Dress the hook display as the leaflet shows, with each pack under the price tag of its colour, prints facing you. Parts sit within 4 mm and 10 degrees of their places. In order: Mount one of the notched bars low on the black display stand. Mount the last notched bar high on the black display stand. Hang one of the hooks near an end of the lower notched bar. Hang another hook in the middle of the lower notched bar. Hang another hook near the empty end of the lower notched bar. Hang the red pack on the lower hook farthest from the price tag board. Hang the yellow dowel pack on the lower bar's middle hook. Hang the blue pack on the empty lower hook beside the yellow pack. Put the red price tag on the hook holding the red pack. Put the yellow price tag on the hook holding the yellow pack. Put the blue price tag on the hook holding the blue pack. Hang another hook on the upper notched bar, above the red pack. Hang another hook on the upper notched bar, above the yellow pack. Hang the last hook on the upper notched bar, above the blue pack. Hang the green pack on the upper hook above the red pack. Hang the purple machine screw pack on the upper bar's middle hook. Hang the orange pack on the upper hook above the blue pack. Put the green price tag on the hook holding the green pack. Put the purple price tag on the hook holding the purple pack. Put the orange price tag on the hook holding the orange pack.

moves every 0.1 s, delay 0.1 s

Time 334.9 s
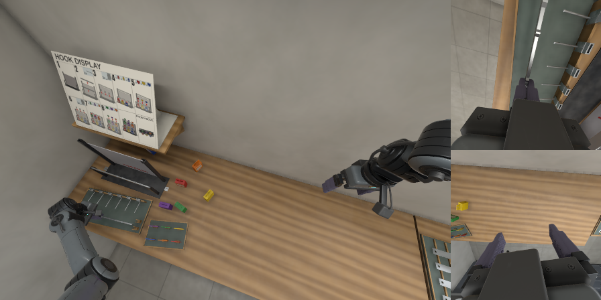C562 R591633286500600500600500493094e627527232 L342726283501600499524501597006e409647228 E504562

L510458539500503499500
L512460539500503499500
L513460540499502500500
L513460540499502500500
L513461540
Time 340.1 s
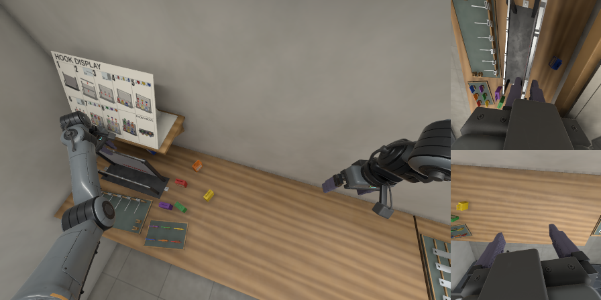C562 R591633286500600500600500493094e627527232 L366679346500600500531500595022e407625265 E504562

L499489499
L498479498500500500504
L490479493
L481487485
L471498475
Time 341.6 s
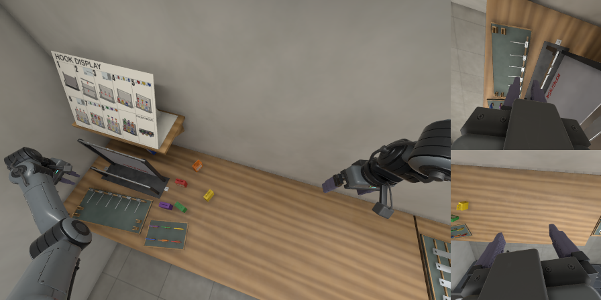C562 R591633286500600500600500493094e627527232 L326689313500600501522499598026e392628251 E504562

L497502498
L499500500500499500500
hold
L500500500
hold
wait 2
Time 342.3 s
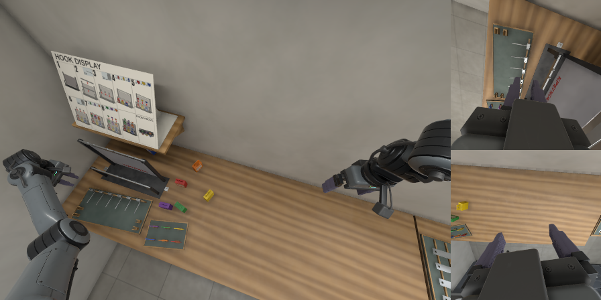C562 R591633286500600500600500493094e627527232 L326690312500600501520499598026e392628250 E504562

R500503500 L500503500
R500508500e500508500 L500508500e498508499
R500514500e500515499 L500514500e498516499
R500519499e500520499 L500520499e499520499
R500523500e500522501 L500523500e500520500
R500527500e500523503 L500526500e500520501
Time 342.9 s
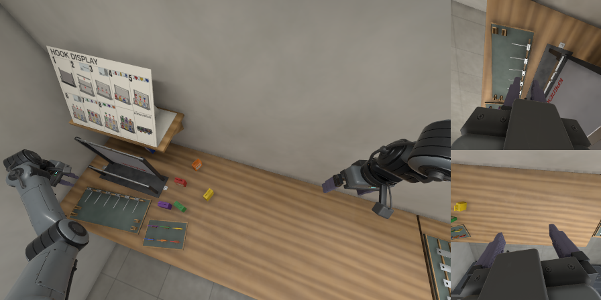C562 R589636288500600500600500493094e625531234 L324693313500600501520499598026e389631251 E504562

R500524500e500521502 L500524500e500520501
R500520501e500520500 L500521500e500520500
R500518501e500520499 L500518500e500520500
R500519500e500520499 L500519500e500520500
R500520500e500520500 L500520500e500520500
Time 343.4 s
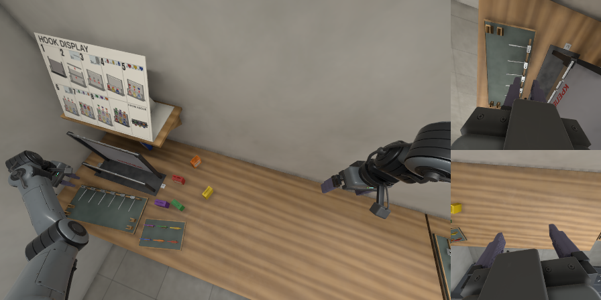C562 R589636283500600500600500494094e626529230 L323693305500600501519499598026e390629244 E504562

R500519500e500520499 L500519500e500520500
R500519500e500520499 L500519500e500520500
R500520500e500520500 L500520500e500520500
R500520500e500520500 L500520500e500520500
R500520500e500520500 L500520500e500520500
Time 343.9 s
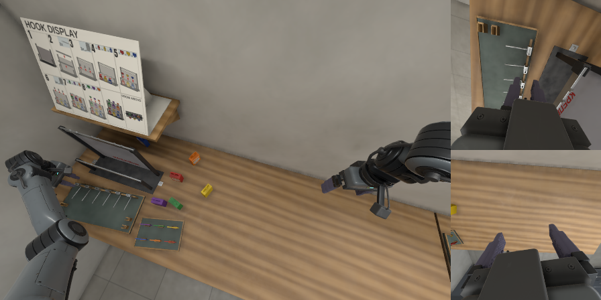C562 R589638288500600500600500494094e625532235 L323695310500600501519499598026e390631249 E504562

R500519500e500519499 L500519500e500520500
R500519500e500520500 L500519500e500520500
R500520500e500520500 L500520500e500520500
R500519500e500519499 L500519500e500520500
R500515500e500518498 L500515500e500521500
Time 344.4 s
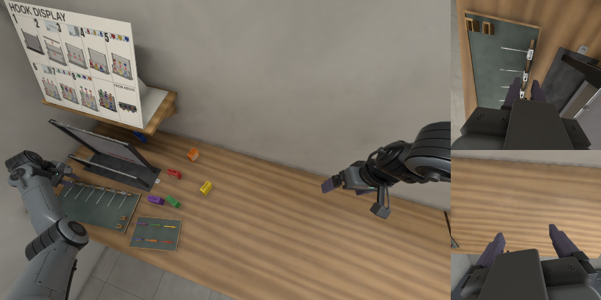C562 R591635290500600500600500493094e627529236 L326692315500600501520499598026e392629253 E504562

R500509500e500513497 L500509500e500516500
hold
hold
hold
hold
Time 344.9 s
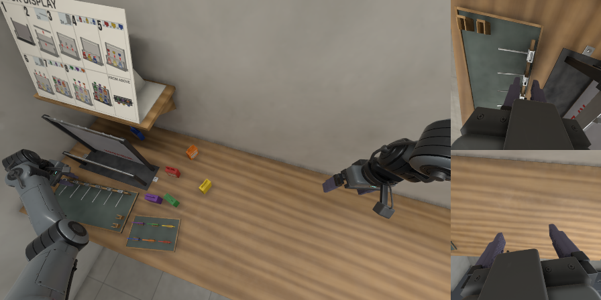C561 R592632289500600500600500493094e628527234 L327689314500600501520499598026e393627252 E504562

hold
L501508500499501500500
L501515500
L501517500
L500516500
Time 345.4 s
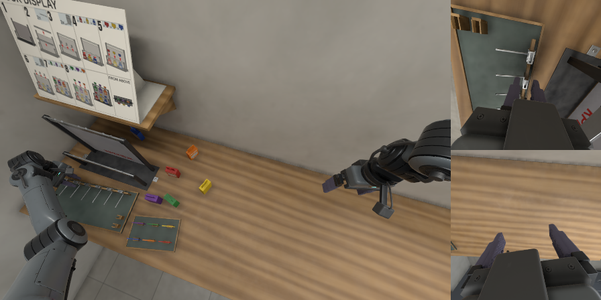C561 R592632289500600500600500493094e628527235 L327695314500600500521500598026e392627253 E504562

L500510500
hold
hold
L500500500500500500474
hold
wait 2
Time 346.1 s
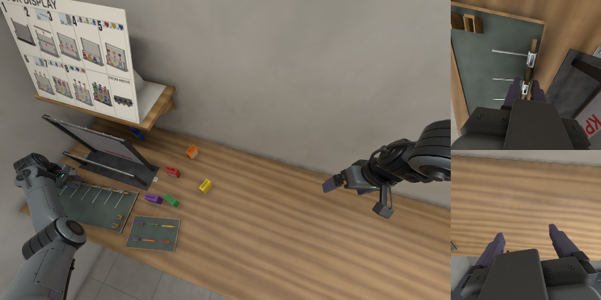C561 R592632289500600500600500493094e628527235 L327697314500600500521500598019e392626253 E504562

hold
hold
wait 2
L500492500
L500483500
L500478500
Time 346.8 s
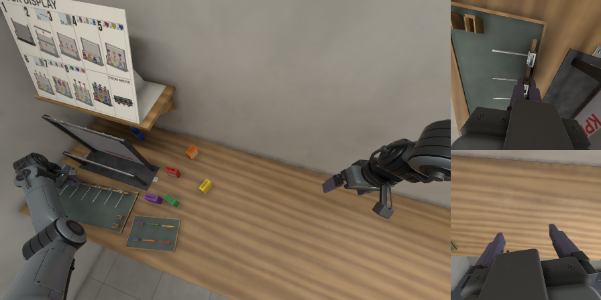C561 R592632289500600500600500493094e628527235 L327695314500600500521500598012e392627252 E504562

L501475502
L503470509499502500500
L504466518499504500500
L506462528499505500500
L509462533500505500500
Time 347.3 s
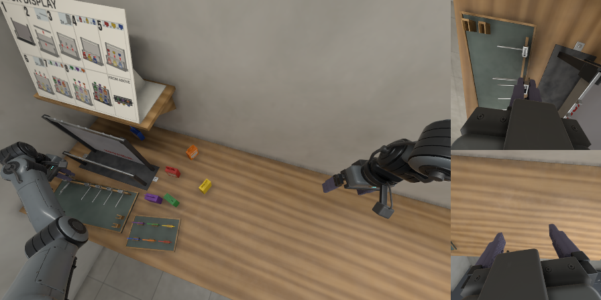C561 R592632289500600500600500493094e628527235 L329679320500600499525501597012e392623257 E504562

L511466534500504500500
L512473532500503499500
L510486524501503499500
L506497515
L503503507
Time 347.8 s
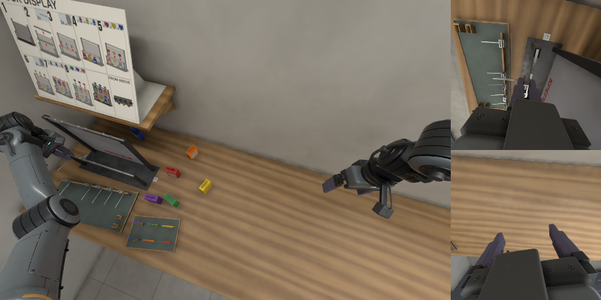C561 R592633289500600500600500493094e628527235 L334665336500600499531501595012e392614266 E504562

L501502504
hold
L500501500500501500500
hold
hold
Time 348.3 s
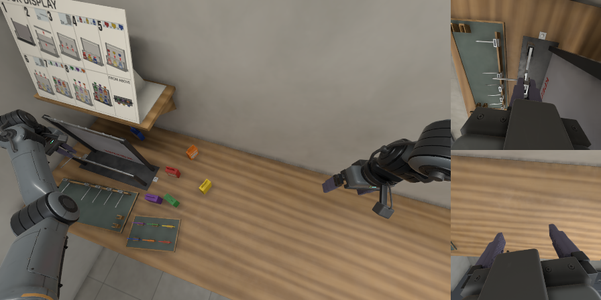C561 R592633289500600500600500493094e628527235 L335666337500600500532500595012e392613267 E504562

hold
L500501500
L500503499499499501500
L501505499
L501506499
L500506500
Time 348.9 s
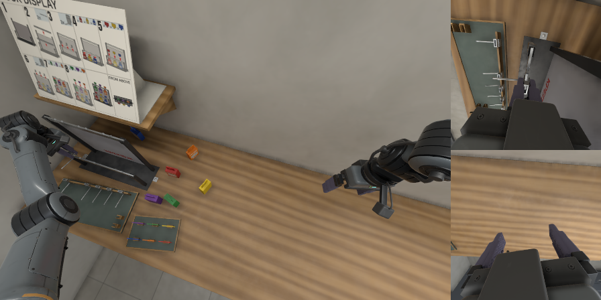C561 R592633289500600500600500493094e628527235 L335668337499600499531502595012e392613267 E504562

L500505500
L500505500
L500506500
L500506500501500499500
L500505501502500499500
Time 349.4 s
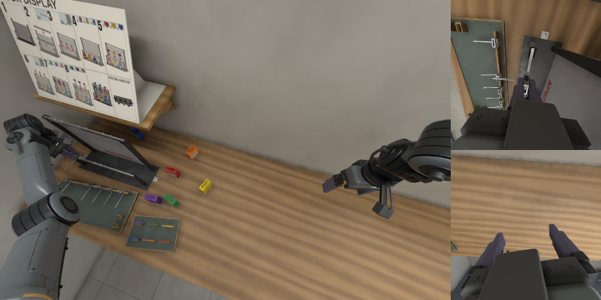C561 R592633289500600500600500493094e628527235 L335671337500600499531501595012e392613267 E504562

L500505500502500500500
L500505500502500500500
L500506500502500499500
L500505500502500499500
hold
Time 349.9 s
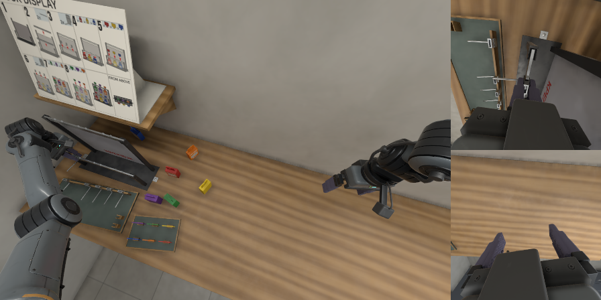C561 R592633289500600500600500493094e628527235 L335674337501600503531497595012e392615266 E504562

hold
L500501500500500500514
hold
hold
hold
hold
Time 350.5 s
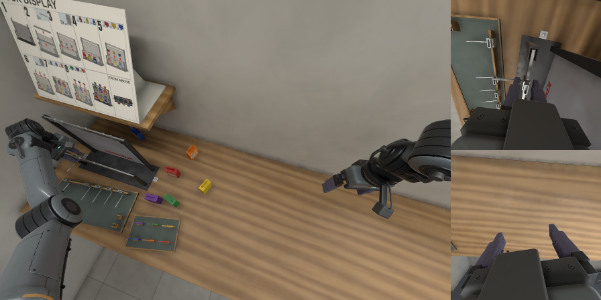C561 R592633289500600500600500493094e628527235 L335674337501600503531496595026e392615266 E504562

hold
L500486500
L499474499
L491475493501504502500
L482484484502507505500
L473499476503507506500
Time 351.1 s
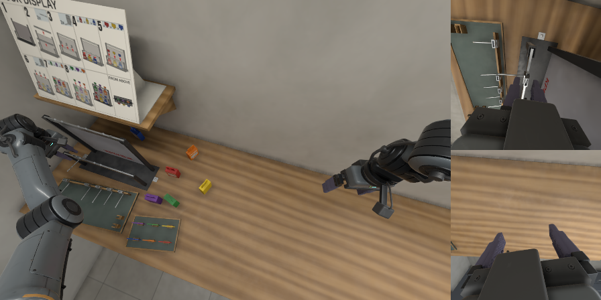C561 R592632289500600500600500493094e628527235 L332665335499600505535496594026e392618263 E504562

L468515472502506507500
L470529473501498508500
L475538477501490509500
L481541481500487508500
R500500500 L486537485500486507500
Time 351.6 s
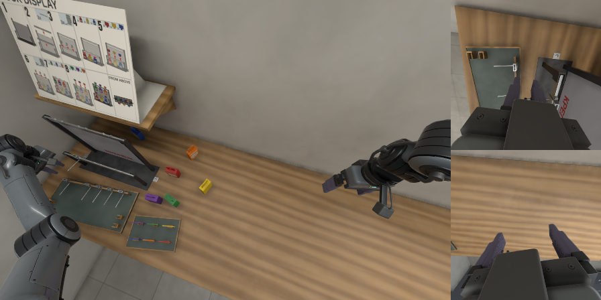C561 R592633289500600500600500493094e628527235 L316680320483598506530499595026e389624252 E504562

L491526490501490506500
L495516494501495504500
L498508498500498502500
L499504500
hold
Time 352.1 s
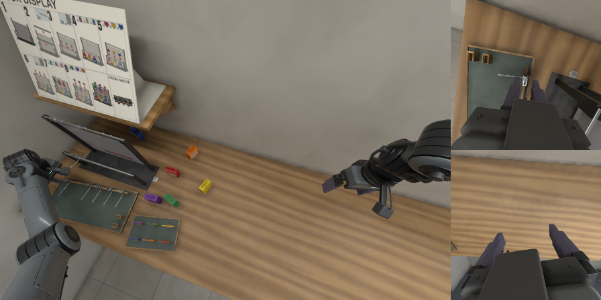C561 R592633289500600500600500493094e628527235 L313689317476597505520500598026e389626250 E504562

hold
hold
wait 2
L500508499
L500516499501501500500
L500519499
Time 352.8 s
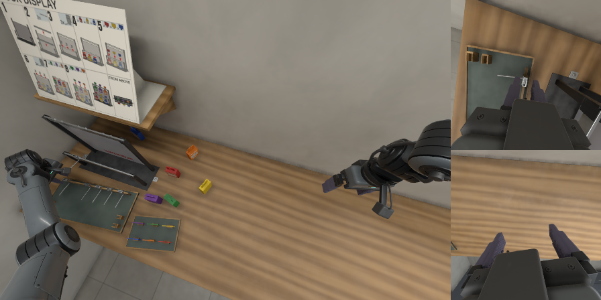C561 R592633289500600500600500493094e628527235 L313692317476597505521500598026e389626250 E504562

L500517499500500500500
L499510500
hold
hold
L501500500500500500474
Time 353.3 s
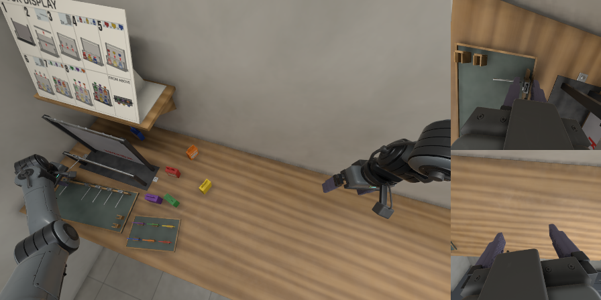C561 R592633289500600500600500493094e628527235 L313697317476597505521500598026e389625251 E504562

hold
hold
hold
hold
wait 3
L500492500
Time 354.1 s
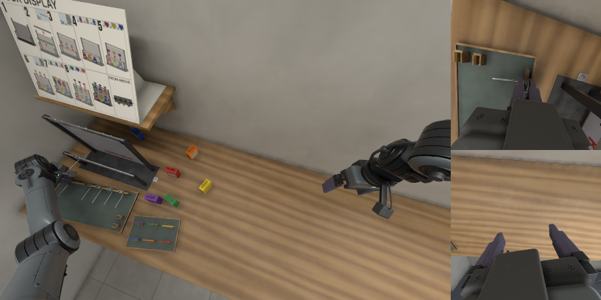C561 R592633289500600500600500493094e628527235 L313697317476597505521500598012e389625251 E504562

L500483500
L500477500
L500474501
L503466504500501501500
L508459508501502502500
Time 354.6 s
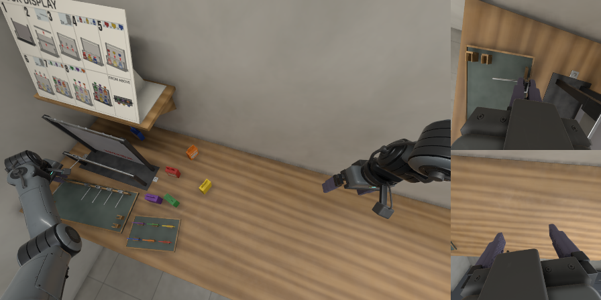C561 R592633289500600500600500493094e628527235 L314686317476597506521500598012e390628249 E504562

L516455512502502504500
L525456514502503504500
L537463514501503503500
L547473512500503501500
L554487510499503499500
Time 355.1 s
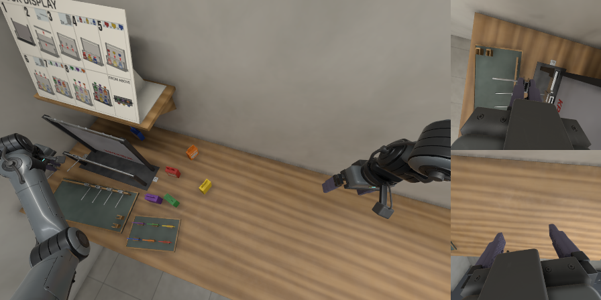C561 R592633289500600500600500493094e628527235 L330662324470595510527498596012e396633247 E504562

L557496508498503497500
L555504507498503496500
L551509506498502496500
L537511504498502497500
L523509502499501498500
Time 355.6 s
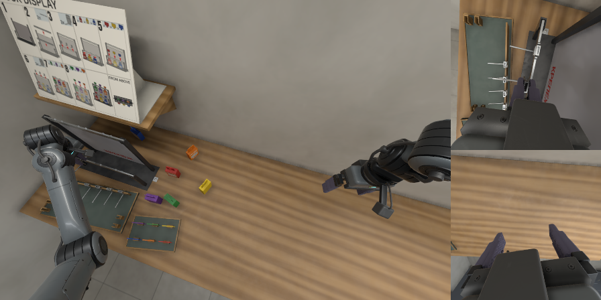C561 R592633289500600500600500493094e628527235 L358664328476597508531500595012e405639245 E504562

L511505501
L505503501
hold
hold
L499499500500501500500
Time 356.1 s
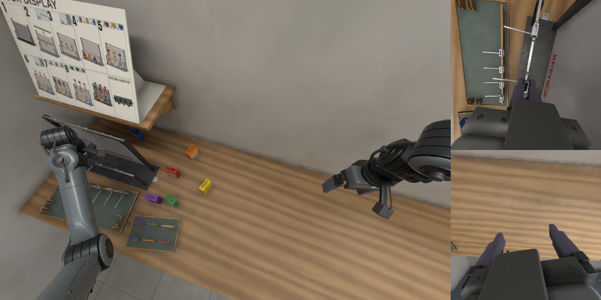C561 R592633289500600500600500493094e628527235 L361666328477597508531500595012e407640244 E504562

hold
hold
L500500500
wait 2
L500501500
L500504501
L500505502499499500500
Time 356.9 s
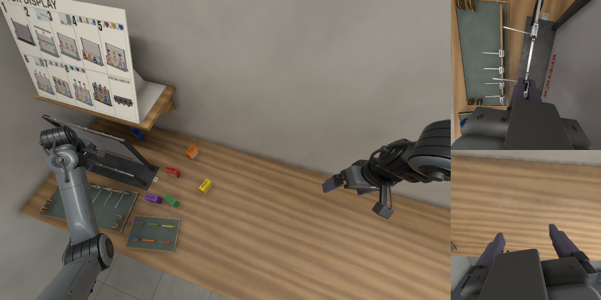C561 R592633289500600500600500493094e628527235 L361667328477597508532500595012e407640244 E504562

L500505501
L500505501
L500506500
L500506500
L500506500
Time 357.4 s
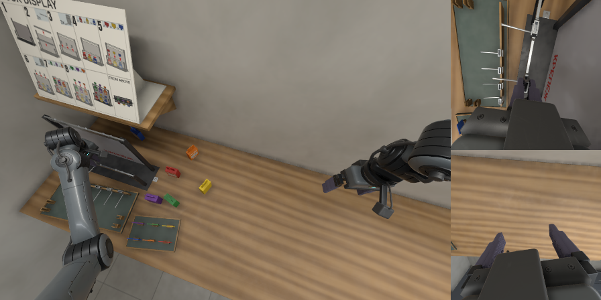C561 R592633289500600500600500493094e628527235 L361669329477597507531501595012e407640244 E504562

L500506500501500500500
L500506500
L500505500502500499500
L500505500502500499500
L500506500502500500500
